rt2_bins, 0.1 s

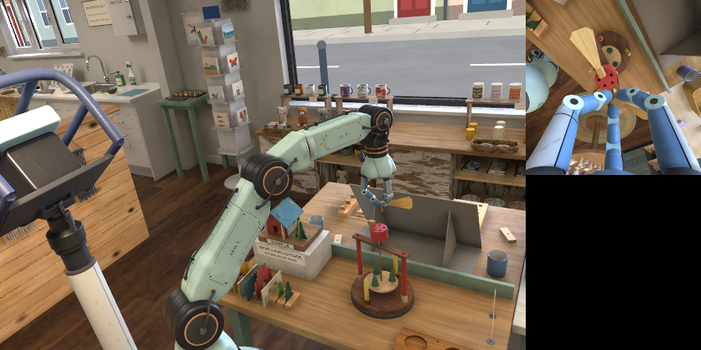R -296 -545 342, -5 2 -100, -93 -36 4, 9, tips 0 -10 146, 12 7 146, -11 7 146. Base. Camera -672 519 987, 54 -73 -42, -84 -53 -14

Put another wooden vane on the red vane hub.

0 127 130 125 128 130 128 255 128 128 128 128 128 128 128 128 128 128 128 128
